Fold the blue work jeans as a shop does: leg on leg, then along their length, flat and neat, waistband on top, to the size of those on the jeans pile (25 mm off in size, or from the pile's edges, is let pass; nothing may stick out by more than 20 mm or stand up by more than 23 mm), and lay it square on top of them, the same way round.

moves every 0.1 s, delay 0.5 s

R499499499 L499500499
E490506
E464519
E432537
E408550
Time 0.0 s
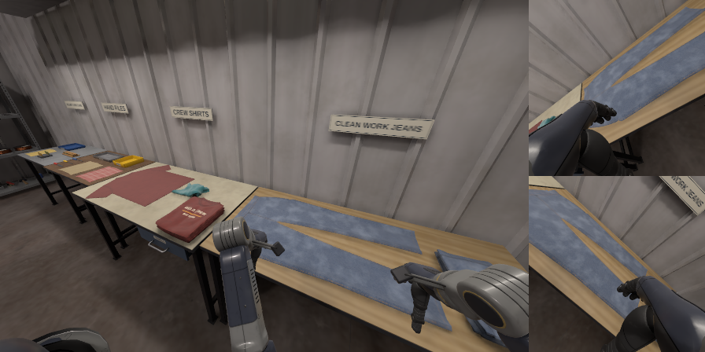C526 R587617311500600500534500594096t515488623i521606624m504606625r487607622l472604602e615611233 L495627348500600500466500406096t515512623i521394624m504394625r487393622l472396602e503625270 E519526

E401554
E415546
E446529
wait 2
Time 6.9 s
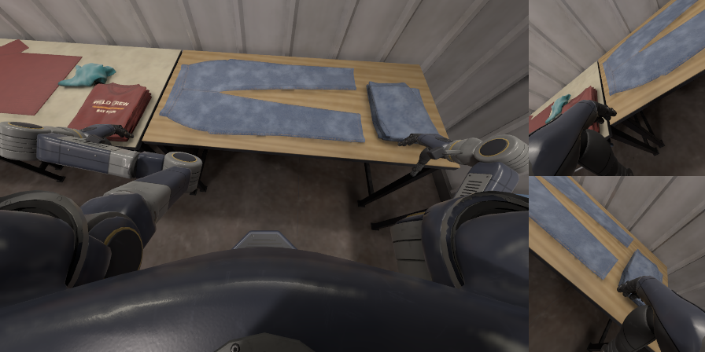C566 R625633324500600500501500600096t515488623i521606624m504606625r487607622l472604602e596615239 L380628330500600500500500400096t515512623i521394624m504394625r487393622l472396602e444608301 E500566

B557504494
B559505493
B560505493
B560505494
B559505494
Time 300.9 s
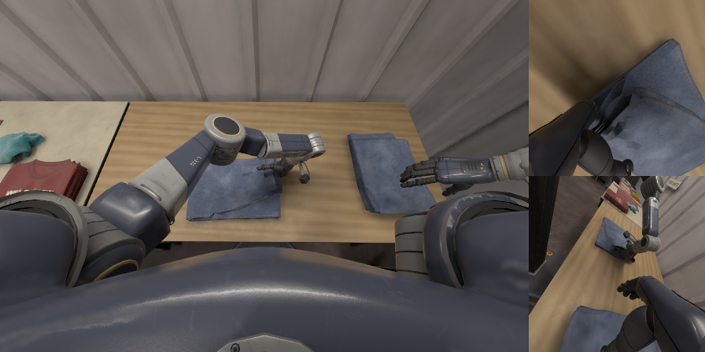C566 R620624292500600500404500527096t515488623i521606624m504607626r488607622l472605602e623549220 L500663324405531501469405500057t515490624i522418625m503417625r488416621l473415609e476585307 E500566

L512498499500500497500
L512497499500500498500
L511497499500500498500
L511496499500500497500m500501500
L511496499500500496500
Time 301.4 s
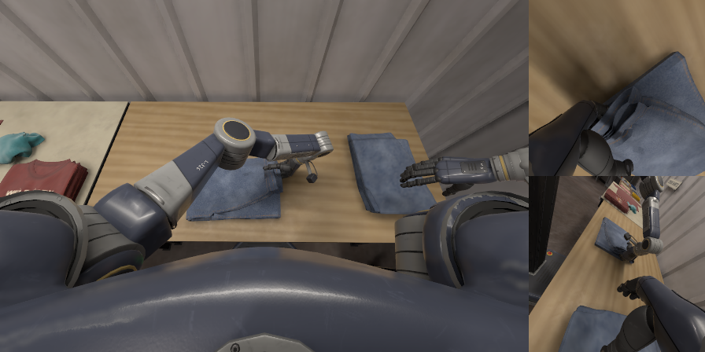C566 R620624292500600500404500527096t515488623i521606624m504607626r488607622l472605602e623549221 L507662324406534501466406501058t515490624i521417626m504417625r488416621l473414609e482585304 E500566

L510495499500500496500
L510495499500500496500
L511495499500500496500
L511494499501500496500
L509494499501500496500
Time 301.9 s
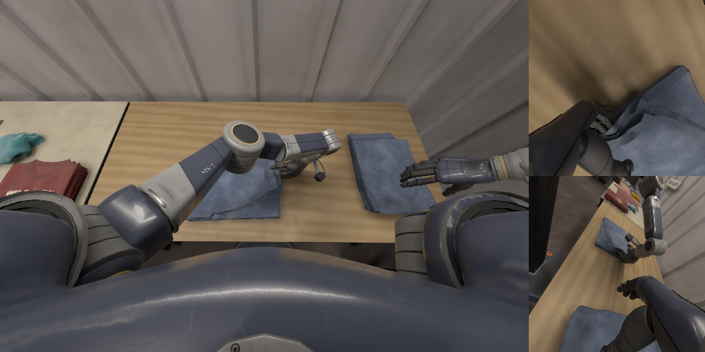C566 R620624292500600500404500527096t515488623i521606624m504607626r488607622l472605602e623549221 L514661324408540501460408501058t515490624i521417626m504417625r488416621l473414609e487584301 E500566

L508495499500500496500
L506496498500500497500
L504497498500500498500e503495499
L502498499500500498500
hold
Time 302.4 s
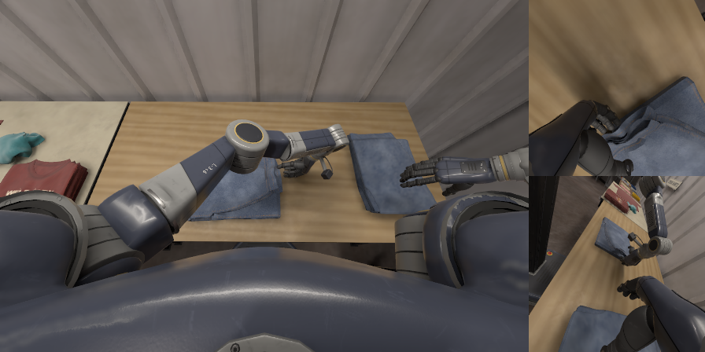C566 R620624292500600500404500527096t515488623i521606624m504607626r488607622l472605602e623549221 L521659324411546501454411500057t515490624i521417626m504417625r488416621l473414609e488582301 E500566

hold
hold
hold
hold
L497499498
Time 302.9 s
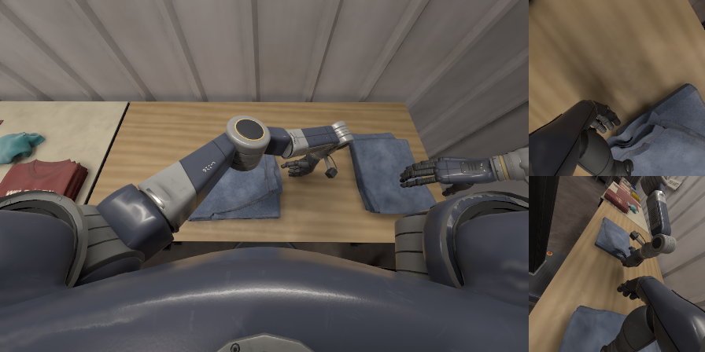C566 R620624292500600500404500527096t515488623i521606624m504607626r488607622l472605602e623549221 L524658324413550501450413501057t515490624i521417626m504417625r488416621l473414609e489580302 E500566

hold
L498499499
hold
hold
hold
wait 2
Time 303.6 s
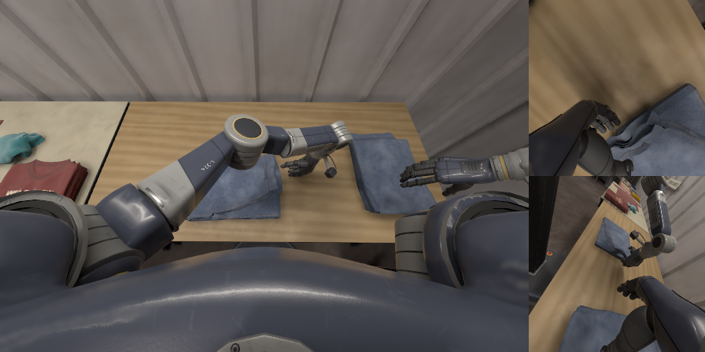C566 R620624292500600500404500527096t515488623i521606624m504607626r488607622l472605602e623549220 L523658324413550501450413501057t515490624i521417626m504417625r488416621l473414609e488580302 E500566

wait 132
L498499500 B500500498
L497499500500499500500 B499501497
L497499500 B499501496
L497499500500499500500 B499502496
L497499501500499500500 B499502495
L496500501500499500500 B499502494
L496500502500498500500 B499502492
L496499502 B498503491
L495499502500498500500 B498503491
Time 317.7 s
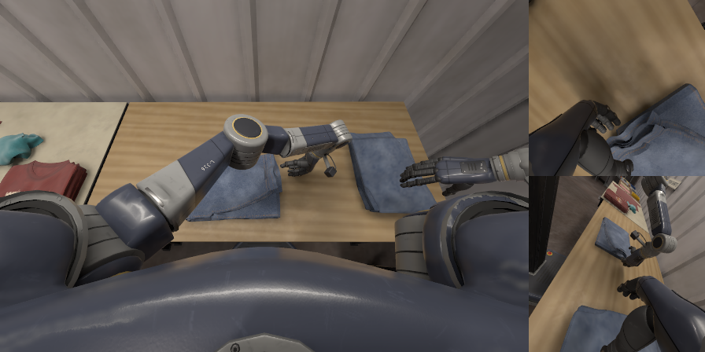C566 R620624292500600500404500527096t515488623i521606624m504607626r488607622l472605602e623549220 L523658325413550500450413500057t515490624i521417626m504417625r488416621l473414609e488580302 E500566

L494499503 B498503490
L494499503500498500500 B498504489
L494499503500497499500 B497504488
L493499503500497499500 B497504487
L494499504501498500500 B497505487
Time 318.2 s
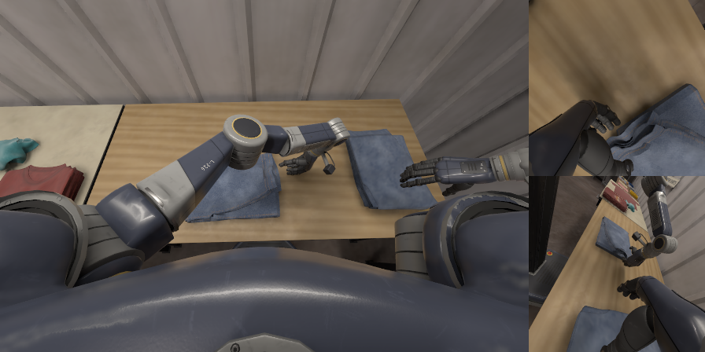C566 R620624292500600500404500527096t515488623i521606624m504607626r488607622l472605602e623549220 L521658326413549497451413499057t515490624i521417626m504417625r488416621l473414609e487580303 E500566

L493499504501497500500 B497505486
L492499504500497500500 B497505485
L492499504500497500500 B497505484
L492500504500497500500 B497506483
L491499505500496500500 B497506482
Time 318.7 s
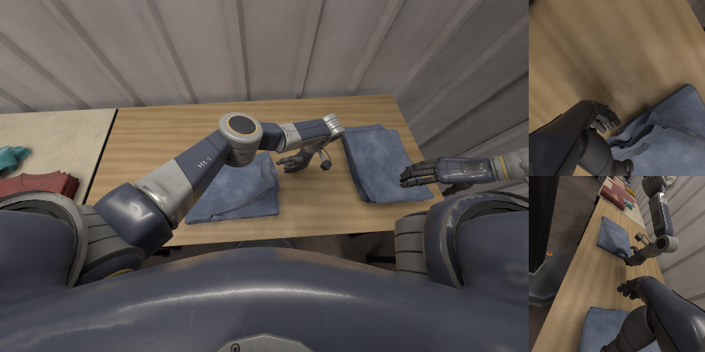C566 R620624292500600500404500527096t515488623i521606624m504607626r488607622l472605602e623549220 L519658329414550493450413496057t515490624i521417626m504417625r488416621l473414609e485580304 E500566

L491499505500496500500 B496506482
L491499505500496500500 B496506482
L490499505500496500500 B496506481
L490499505500496500500 B496507480
L489499505500496500500 B496507479
